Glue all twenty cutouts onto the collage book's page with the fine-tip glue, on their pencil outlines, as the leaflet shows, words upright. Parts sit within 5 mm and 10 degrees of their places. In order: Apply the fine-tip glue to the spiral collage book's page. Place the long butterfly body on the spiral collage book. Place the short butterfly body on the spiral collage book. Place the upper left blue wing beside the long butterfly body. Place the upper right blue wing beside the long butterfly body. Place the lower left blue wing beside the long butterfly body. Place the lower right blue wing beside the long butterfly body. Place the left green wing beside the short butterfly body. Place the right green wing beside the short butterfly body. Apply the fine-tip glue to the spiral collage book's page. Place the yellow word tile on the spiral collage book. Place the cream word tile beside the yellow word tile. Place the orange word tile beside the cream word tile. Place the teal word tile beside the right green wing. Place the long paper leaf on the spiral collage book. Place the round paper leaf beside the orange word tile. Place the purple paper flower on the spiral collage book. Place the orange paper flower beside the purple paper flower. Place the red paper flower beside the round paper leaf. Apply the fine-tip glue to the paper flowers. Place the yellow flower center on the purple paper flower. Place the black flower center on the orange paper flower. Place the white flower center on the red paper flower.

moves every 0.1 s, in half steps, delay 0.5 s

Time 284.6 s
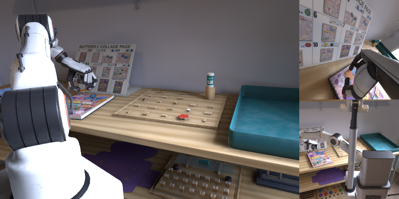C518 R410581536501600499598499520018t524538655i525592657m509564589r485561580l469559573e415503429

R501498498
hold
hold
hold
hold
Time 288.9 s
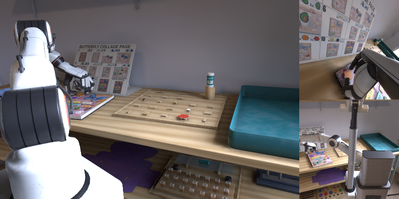C518 R407585537501600500598499521020t524537655i524596657m509562605r486557593l470556584e413505429

R589486434500482500500
R590486433500482500500
R592490434499482497500
R592490434499482497500
R589492434498482499500
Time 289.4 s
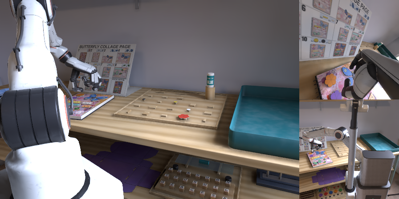C518 R422579526500600500595500532024t523535655i524598657m509562606r486557594l470556584e423482417

R592492434498482499500
R591494435501482498500
R591494435501482498500
R589494434498482499500
R591494435498482499500
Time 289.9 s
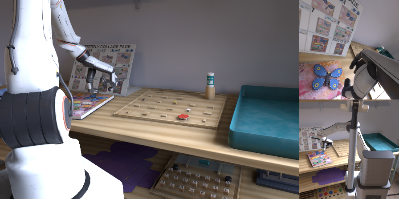C518 R446576509500600501587500549024t523535655i524599657m509562606r486557594l470556584e436465397

R591496435501482498500
R591496435501482498500
R592496434501482498500
R585496439501484498500
R569498451498486499500
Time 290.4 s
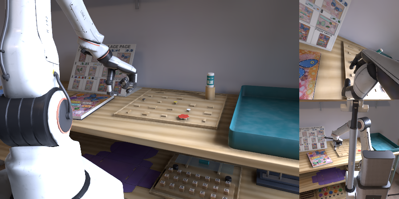C518 R471575491500600500576500565024t523535655i524599657m509562606r486557594l470556584e445457377

R559498457498488499500
R555498461499488497500
R552498462499490497500
R551500464498490499500
R551500464500490500500
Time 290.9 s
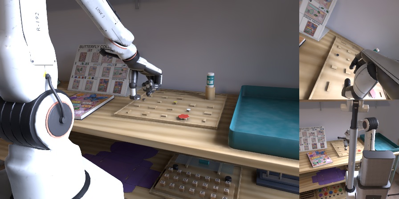C518 R495575474499600501563500577024t523535655i524599657m509562606r486557594l470556584e447455364

R551500464500490500500
R553500460498488499500
R556502459499488497500
R556502459501488498500
R552504462500488500500
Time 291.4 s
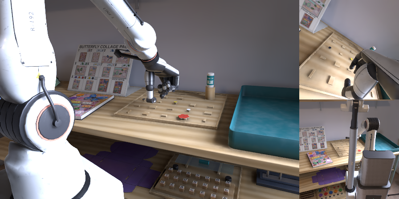C518 R510575464500600500555500584024t523535655i524599657m509562606r486557594l470556584e448455361

R551506464498490499500
R535506473498492499500
R517506484
R508504493
hold
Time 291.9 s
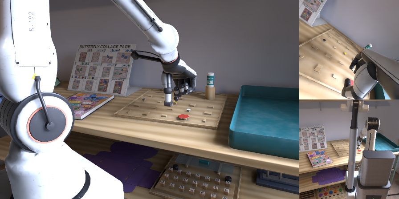C518 R524575454499600501545500589024t523535655i524599657m509562606r486557594l470556584e451455362

hold
hold
hold
hold
R498498499
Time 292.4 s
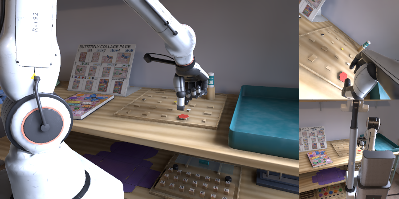C518 R533577449499600500540500592024t523535655i524599657m509562606r486557594l470556584e456456364

hold
R498500499
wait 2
R494512499
R489528499
R491538500
R496538498
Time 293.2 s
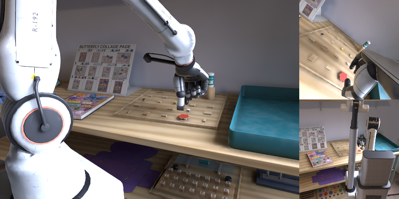C518 R533577449500600500540500592024t523535655i524599657m509562606r486557594l470556584e456456364

R499528497
R498516499
R498508499501500498500
hold
hold
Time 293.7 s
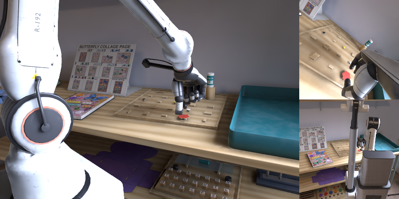C518 R531582449500600500540500592024t523535655i524599657m509562606r486557594l470556584e458456366

Rt501505500i500497500
Rt501507500i500495500
Ri501495500
Rt500503500i500494500
Rt499496500i500499499
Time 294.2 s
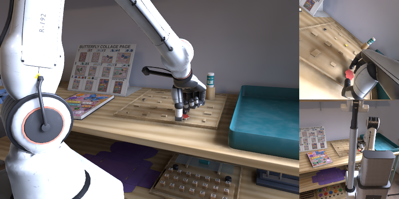C518 R531587449500600500540500592024t523535655i524599657m509562606r486557594l470556584e460457367

Rt500499499i500497498m500500498r500500499l501500499
Rt500501499i501497498m500500495r500500496l501500496
Rt501504499i501495499
Rm500500495r500500496l501501496
Rt500504499m500500496r500500496l501501496
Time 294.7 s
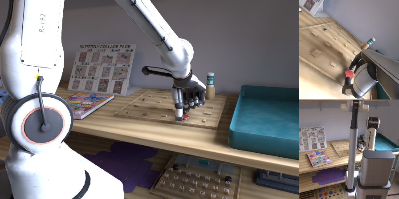C518 R531587449500600500540500592016t524540655i524594657m509562605r486557594l470556584e460457367

Rt500505499i500495499m500500496r500500496
R500496500m500500496r500501496l500501497
R500486500m500500496r500501496l500501497
R496472500i501495498m500500496r500501496l500501497
R470466505m501500496r499501496l500501497
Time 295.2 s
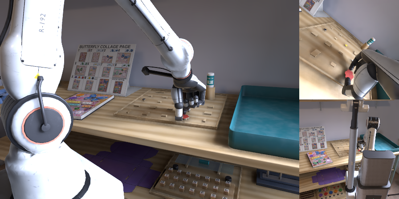C518 R531587449500600500540500592017t524539655i525592656m509562599r486557589l470557580e460457367

R444468511500498500500
R418474517m500501497r499502498l500501498
R403478521
R395484523499498502500
R395488523m500501499r500502499
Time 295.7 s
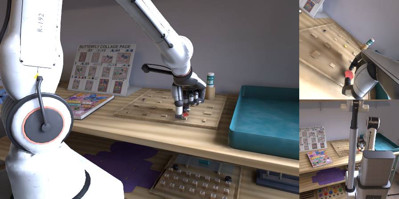C518 R531584449500600500540500592017t524539655i524592657m509562594r486558583l470558575e458456366

R396492524501498503500
R402494522
R403494521501498503500
R407496521501498503500
R412498521501498503500
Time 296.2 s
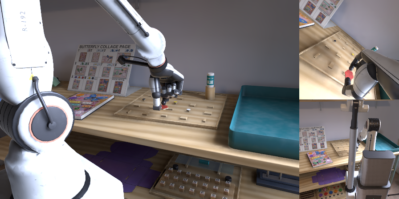C518 R509578454501600500539500592017t524539655i524592657m509563589r486559580l469559572e445454357

R412498521
R410500520500498504500
R403504521
R395506523501498503500
R389508525501498503500
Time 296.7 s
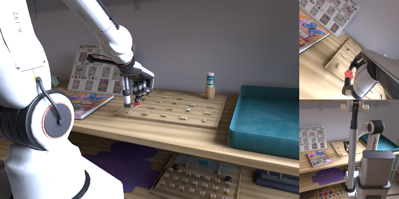C518 R482576460501600500537499593018t524539655i524592657m509564589r486561580l469559572e441455348

R390510523500498504500
R395512523500498504500
R397516522
R414522517498498504500
R436524513
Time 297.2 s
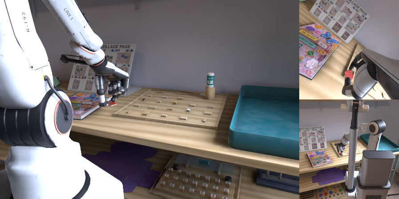C518 R457576466501600500536499593018t524539655i524592657m509564589r486561580l469559572e443455347

R460522508
R486518501501498503500
R498510499
hold
hold
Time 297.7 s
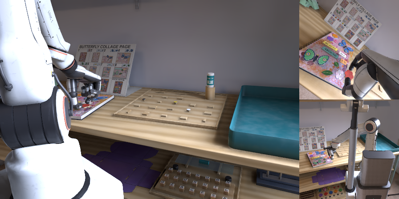C518 R429580472501600500535500594018t524539655i524592657m509564589r486561580l469559572e443454359

hold
hold
R503498499
R505498498
hold
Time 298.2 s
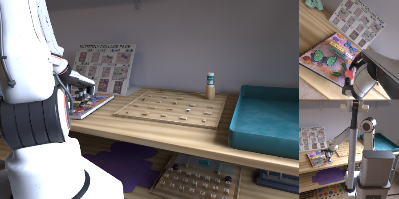C518 R423584473500600500534500594018t524539655i524592657m509564589r486561580l469559572e441455364

hold
hold
R501502498
R503506499
R503508499
R503508499
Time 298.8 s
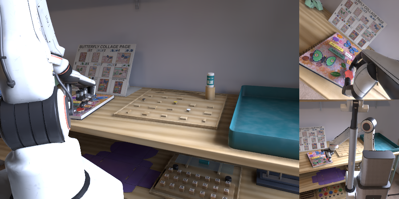C518 R424584473500600500534500594018t524539655i524592657m509564589r486561580l469559572e441455363

R503506499
R503506499
R501506498
R501498498
hold
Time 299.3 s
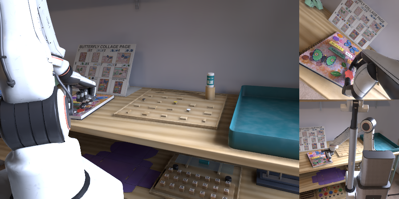C518 R424586473500600500534500594018t524539655i524592657m509564589r486561580l469559572e441455364

hold
hold
hold
hold
Rt500502499i500498499
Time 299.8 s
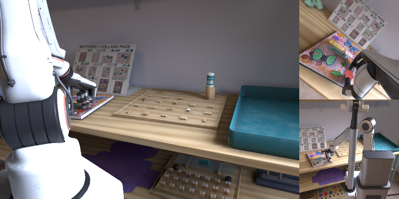C518 R424586473500600500534500594018t524538655i524592657m509564589r486561580l469559572e441455365

Rt501500500i500499500
Rt500499500i500501500
Rt500498500i500502500
Rt499497500i500503500
Rt500499500i500503500m500499507r500497504l500499502
Rt500501500m500497510r500497509l501497508
Rm500499512r500499507l501498505
Rm500500509r500499504l501498508
Rm500501506r500500503l501499506
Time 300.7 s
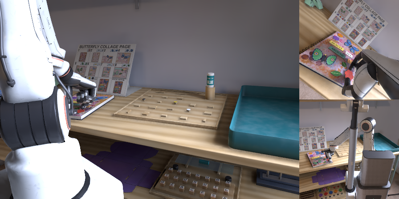C518 R424586473500600500534500594020t524537655i524593657m509564589r486561580l469559572e441455365

hold
Rm500500502r500500503
Rr500500503
R501488498r500500503
R503472499
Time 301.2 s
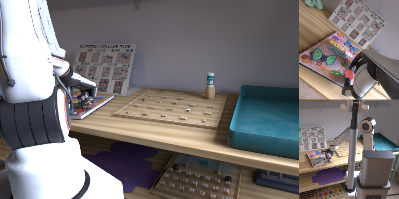C518 R424586473500600500534500594020t524538655i524595657m509562603r486558588l470556580e441455365

R514450503t499497500i499503500r500499502
R535432507
R557428512500502500500
R577434516
R592446519
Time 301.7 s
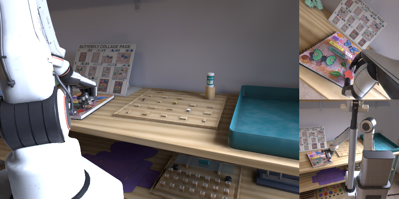C518 R424585473500600500534500594020t524538655i524595657m509562605r486558593l470556584e441455364

R598454521
R601462522
R601468522501502498500
R604472522
R602476521
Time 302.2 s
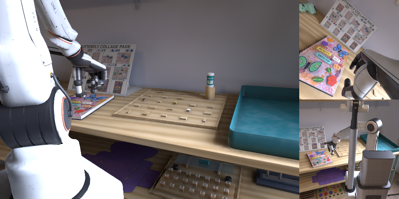C518 R438568477499600500535500594024t523535655i524598657m509562605r486557594l470556584e444454354

R607478521
R604480522502502496500
R607482521
R602486521
R606486523
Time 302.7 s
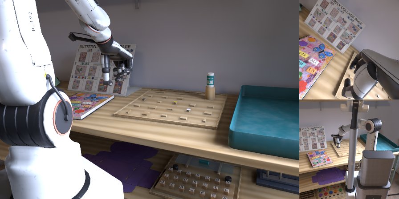C518 R466559483498600500535501594024t523535655i524598657m509562605r486557594l470556584e444454355

R606488523499502497500
R602490521
R604490522502502496500
R604492522
R606492523501502498500
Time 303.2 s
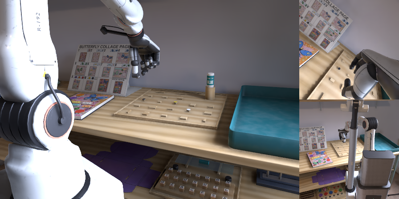C518 R494554490499600500536500593024t523535655i524598657m509562605r486557594l470556584e448455366

R602494521
R604494522
R602496521504502497500
R606496523504504497500
R604498522
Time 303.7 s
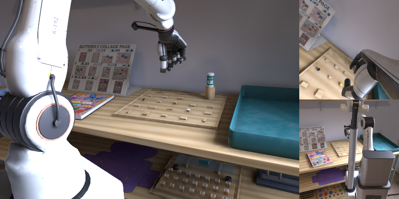C518 R523552496499600500537501593024t523535655i524598657m509562605r486557594l470556584e459459379

R598500521
R590502519
R571504515
R549504510
R527504505
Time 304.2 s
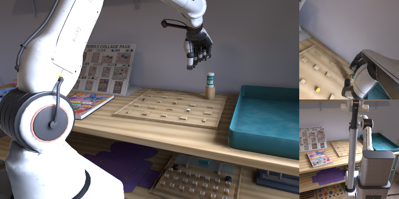C518 R552551503499600500538501592024t523535655i524598657m509562605r486557594l470556584e476469392

R512502504
R504498502501502498500
hold
hold
hold
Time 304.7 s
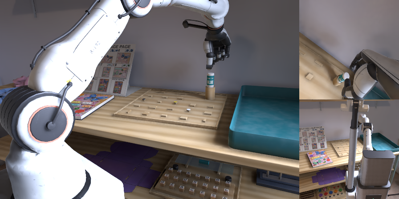C518 R572553507499600500538500592024t523535655i524598657m509562605r486557594l470556584e490483401

hold
hold
R497498496
hold
hold
R498498499
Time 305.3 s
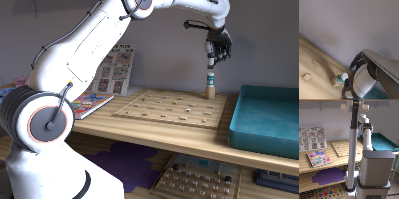C518 R573553508500600500539500592024t523535655i524598657m509562605r486557594l470556584e491485402

hold
R498500499
R499512497
R499528497
R499538497
R498538499
R498526499
R499518497
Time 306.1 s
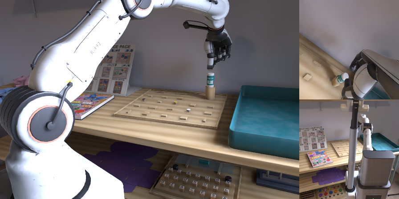C518 R573553508500600500539500592024t523535655i524598657m509562605r486557594l470556584e491484402

hold
hold
hold
Rt501505500i500497500
Rt501508500i501495500
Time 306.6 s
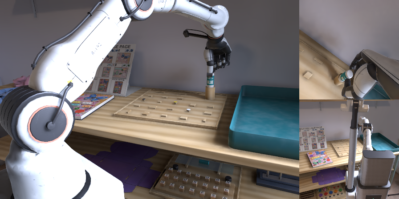C518 R572562508500600500539500592024t523535655i524598657m509562605r486557594l470556584e492485402

Rt501507500i501495500
Rt501503500i501495500
Ri500495500
Rt500495500i500498500
Rt499499498i500498498m500500499r500501499
